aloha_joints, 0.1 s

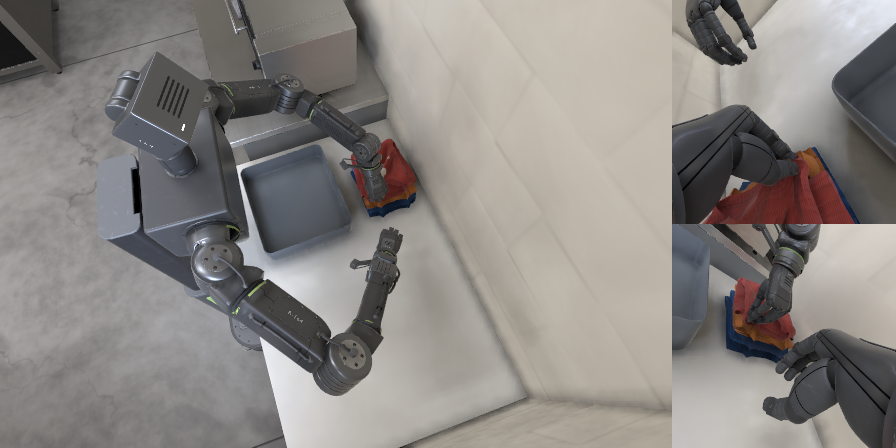R joints 74 55 -113 105 75 -7 -6, 476 -134 133, 14 22 -97, 51 82 26, 29, tips 13 19 104, 18 60 105, 3 60 105, -10 61 102, -23 62 92. L joints 54 30 -79 82 79 -53 -38, 492 48 86, -1 11 -99, -12 99 11, 0, tips 12 -33 105, 15 -44 106, 2 -40 106, -11 -38 102, -23 -40 92. Torso joints 846. Base. Camera 277 -490 1208, 6 39 -92, 96 -27 -5
[0.943, 0.516, -1.378, 1.439, 1.373, -0.926, -0.665, 0.00, 0.012, -0.033, 0.105, 0.015, -0.044, 0.106, 0.002, -0.040, 0.106, -0.011, -0.038, 0.102, -0.023, -0.040, 0.092, 1.292, 0.967, -1.968, 1.832, 1.303, -0.116, -0.106, 0.36, 0.013, 0.019, 0.104, 0.018, 0.060, 0.105, 0.003, 0.060, 0.105, -0.010, 0.061, 0.102, -0.023, 0.062, 0.092, 0.846, 0.000, 0.000, 0.000]

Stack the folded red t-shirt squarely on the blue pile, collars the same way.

[0.942, 0.517, -1.377, 1.437, 1.376, -0.927, -0.671, 0.00, 0.015, -0.056, 0.094, 0.016, -0.030, 0.100, 0.004, -0.032, 0.102, -0.011, -0.039, 0.102, -0.023, -0.040, 0.092, 1.292, 0.968, -1.967, 1.833, 1.303, -0.117, -0.106, 0.35, 0.013, 0.018, 0.104, 0.018, 0.060, 0.105, 0.003, 0.060, 0.105, -0.010, 0.060, 0.102, -0.023, 0.062, 0.092, 0.846, 0.000, 0.000, 0.000]
